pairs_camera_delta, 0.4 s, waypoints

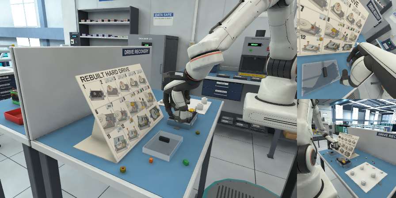R 101 77 700, 3 93 36, -33 -33 88, 21, tips 24 37 155, 24 97 157, 9 62 105, -14 57 94, -30 55 85. Base. Camera 369, 4 -95 -31

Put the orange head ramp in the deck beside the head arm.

position x=-71 y=+65 z=-105 rotation rx=-1.7 ry=-27.9 rz=-6.4 thumb thumb_x=+0 thumb_y=+0 thumb_z=+0 middle middle_x=+0 middle_y=+0 middle_z=-1 ring ring_x=+0 ring_y=+0 ring_z=+0 little little_x=+1 little_y=+0 little_z=+0 | base forward=+0 left=+0 turn_left=+0.0
